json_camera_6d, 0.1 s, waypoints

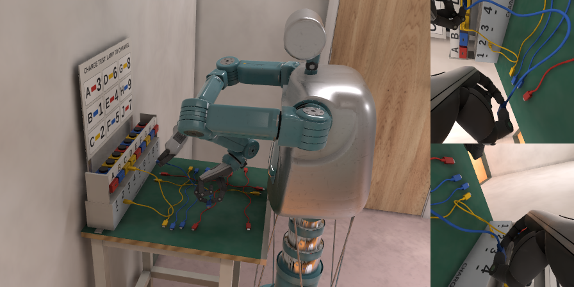R -187 68 1451, -61 65 45, -22 41 -89, 4, tips 17 33 106, 18 59 108, 6 45 62. L -20 195 1354, -7 98 -17, 100 7 -1, 3, tips 15 -35 106, 18 -60 108, 7 -45 62. Base. Camera 847, 5 -90 -43
{"right": {"position": [-0.187, 0.068, 1.451], "rotation": [0.762, 0.639, 0.099, -0.225, 0.405, -0.886], "gripper": 0.004, "thumb": [0.017, 0.033, 0.106], "index": [0.018, 0.059, 0.108], "middle": [0.006, 0.045, 0.062]}, "left": {"position": [-0.020, 0.195, 1.354], "rotation": [-0.006, 0.169, 0.986, 0.997, 0.070, -0.006], "gripper": 0.003, "thumb": [0.015, -0.035, 0.106], "index": [0.018, -0.060, 0.108], "middle": [0.007, -0.045, 0.062]}, "base": [0.000, 0.000, 0.000]}

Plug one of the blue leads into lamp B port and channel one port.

{"right": {"position": [-0.192, 0.066, 1.423], "rotation": [0.760, 0.643, 0.096, -0.230, 0.404, -0.885], "gripper": 0.000, "thumb": [0.018, 0.040, 0.102], "index": [0.019, 0.052, 0.104], "middle": [0.007, 0.044, 0.063]}, "left": {"position": [-0.049, 0.190, 1.332], "rotation": [0.187, 0.190, 0.964, 0.960, 0.171, -0.221], "gripper": 0.000, "thumb": [0.019, -0.050, 0.098], "index": [0.021, -0.045, 0.098], "middle": [0.007, -0.044, 0.064]}, "base": [0.000, 0.000, 0.000]}
